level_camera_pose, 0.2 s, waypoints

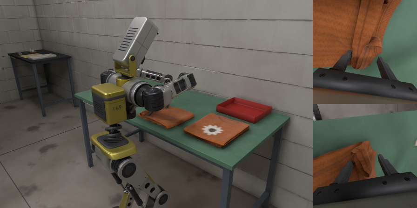R -85 656 1564, -41 82 41, -57 -57 58, 70. L 36 667 1694, -18 97 18, -68 -26 69, 70. Base. Camera 1506, -1 36 93, 100 2 0
R479664641459582541443443558070 L509667674482597518432474569070 B500500500

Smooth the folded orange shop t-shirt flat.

R471664648461584539442445560070 L501667681483597517432476569070
